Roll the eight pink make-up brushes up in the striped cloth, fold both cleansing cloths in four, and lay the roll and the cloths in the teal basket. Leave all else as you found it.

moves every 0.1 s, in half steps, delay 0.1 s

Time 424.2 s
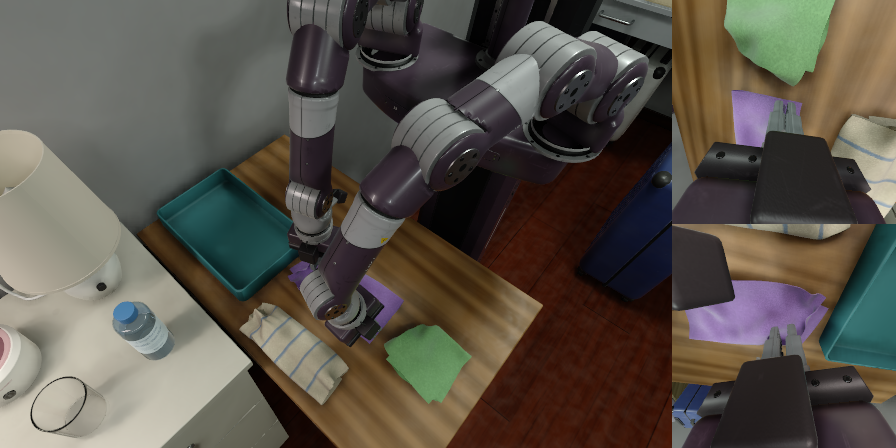C553 R489683359502600502409501542002e498561382 L515692328536593512434535433005e530584344

R515504501498534504497
R516506499498534504500
R517510502499534502500
R512522508499534502500
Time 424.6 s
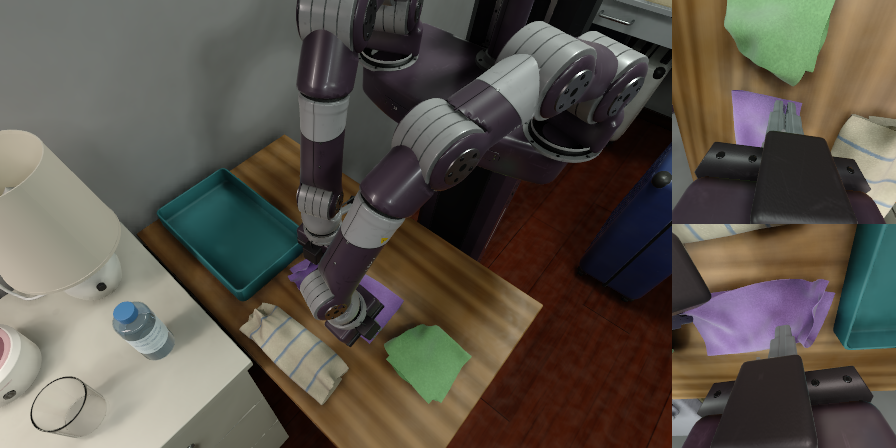C553 R492685359500600500423500564000e500562381 L515692328536593512434535433005e530584344

R506534514499532502500
R504534515500524500500
R501526512498516499500
R501514507
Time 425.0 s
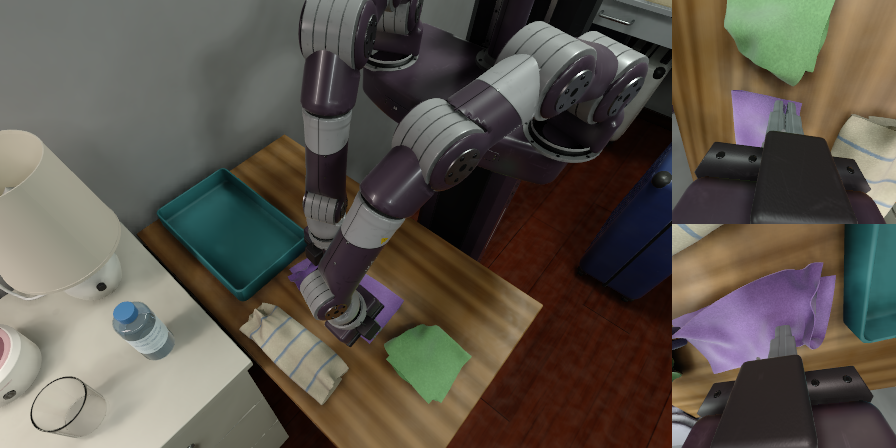C553 R493692362500600500436500577000e500568379 L515692328536593512434535433005e530584344

hold
R501498503500500500500
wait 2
R500498504
R500500509503500499500
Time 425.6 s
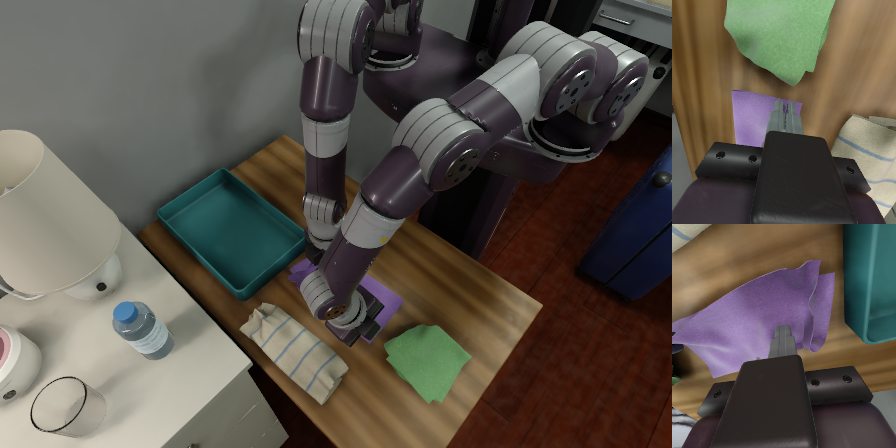C553 R493692362500600500437500578000e499568379 L515692328536593513434535433005e530584344

R501500516505500498500
R500500522507500499500
R498498526508500497500
R498498526506500496500
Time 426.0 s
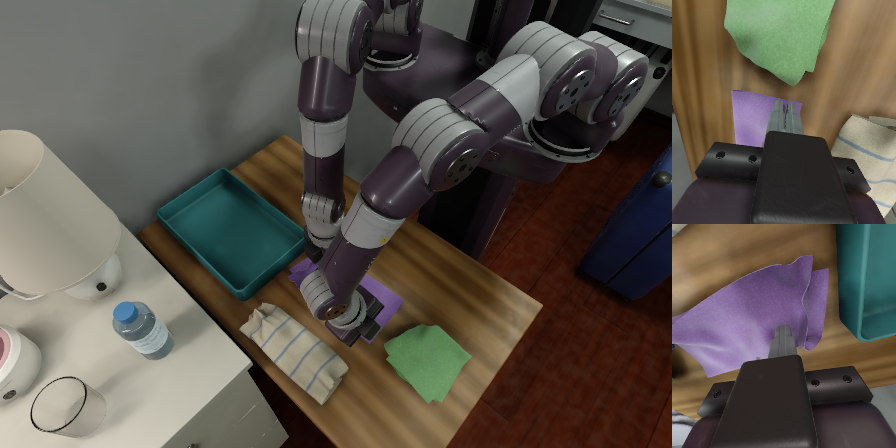C553 R493693366502600504437498578000e498568380 L515692328536593513434535433005e530584344

R498500526506500496500
R497500528508500497500
R497500528508500497500
R498498526507498499500
